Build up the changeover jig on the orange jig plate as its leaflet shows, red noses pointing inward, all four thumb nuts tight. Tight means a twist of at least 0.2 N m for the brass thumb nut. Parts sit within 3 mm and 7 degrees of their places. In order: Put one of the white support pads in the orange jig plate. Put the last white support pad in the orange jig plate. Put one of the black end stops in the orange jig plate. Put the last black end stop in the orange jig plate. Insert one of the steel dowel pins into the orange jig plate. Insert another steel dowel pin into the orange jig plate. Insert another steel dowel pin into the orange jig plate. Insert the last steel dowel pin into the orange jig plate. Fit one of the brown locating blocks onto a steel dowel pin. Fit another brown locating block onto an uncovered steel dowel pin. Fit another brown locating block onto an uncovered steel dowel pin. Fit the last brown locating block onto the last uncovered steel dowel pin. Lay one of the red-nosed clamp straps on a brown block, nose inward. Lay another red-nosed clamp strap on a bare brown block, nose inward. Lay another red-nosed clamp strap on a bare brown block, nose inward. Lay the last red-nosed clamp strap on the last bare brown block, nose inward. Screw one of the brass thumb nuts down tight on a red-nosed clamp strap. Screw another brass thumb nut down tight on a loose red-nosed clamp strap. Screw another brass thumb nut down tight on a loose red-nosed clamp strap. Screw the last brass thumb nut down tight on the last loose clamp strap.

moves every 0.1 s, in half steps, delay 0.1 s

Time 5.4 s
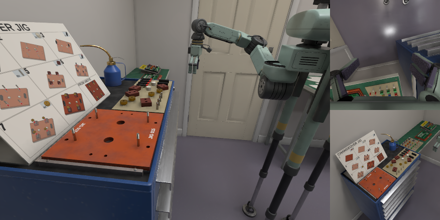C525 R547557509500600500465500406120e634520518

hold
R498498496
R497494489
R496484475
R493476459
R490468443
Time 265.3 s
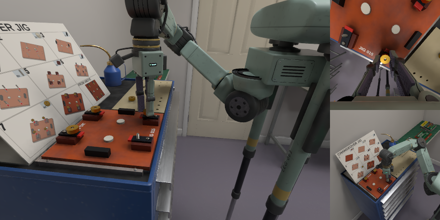C525 R491548356500600500470500595023e516511440

R500498503500620500500e500500500
R500498503500620500500e499502499
R500498503500620500500e499502499
R501498501500620500500e508490500
R500498500500612500500e508490500
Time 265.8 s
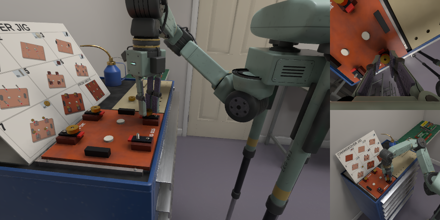C525 R491548356500600500580500560023e516511440

R500498500500572500500
hold
hold
R500498500500500500500
R500498500500500500510
R500498500500500500509
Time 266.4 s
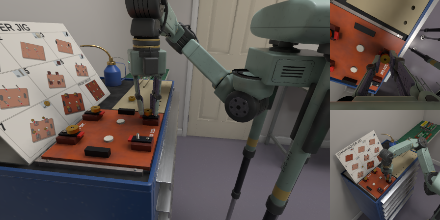C525 R491548356500600500595500532023e517509440

R500498500500490500500e490510499
R500500500500448500500e470534497
R500502500500404500500
R500502500500382500500
R500500500500380500500e465544491
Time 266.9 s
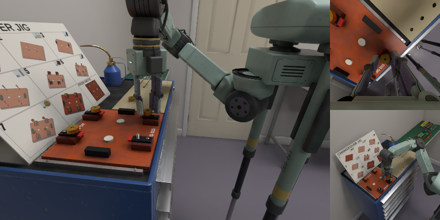C525 R491548356500600500577500564032e512516440

R500500500501382499500e487516494
R500500500500378500500e500498497
R500500500500380500500e503496500
R500500500500380500500e500498500
R501500499500378500500e499500499
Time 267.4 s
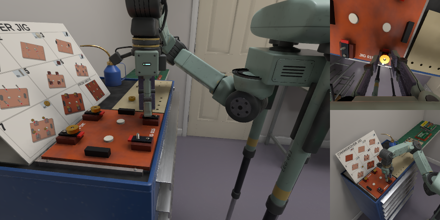C525 R491548356500600500477500597032e508521438

R500500500500378500500e499502499
R500500500500376500500e499502499
R500500500500378500500e500500500
R500500500500380500500e501498501
R501500501500380500500e501500501
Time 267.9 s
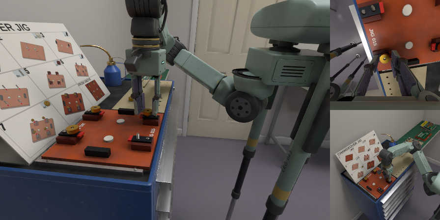C525 R491548356500600500402500521032e507521438

R500500500500380500500e499502501
R500500500500378500500e500500500
R500500500500378500500e501498501
R500500500500380500500e504496501
R500500500500380500500e499502499
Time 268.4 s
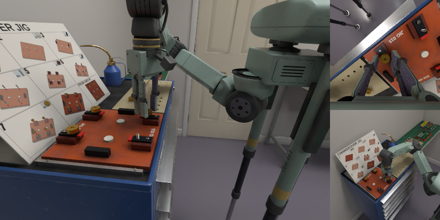C525 R491548356500600500449500414032e508521438

R500500500500380500500e496506499
R500500500500378500500e497504500
R500500500500378500500e500500500
R500500500500380500500e501498501
R500500500500388500482e488514495
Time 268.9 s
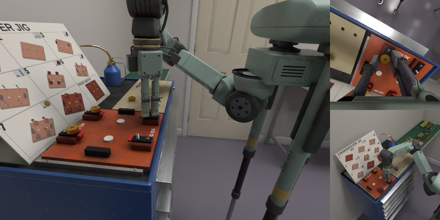C525 R491548356500600500554500416032e507522438

R500502500500428500500
R499502499500474500500
hold
hold
hold
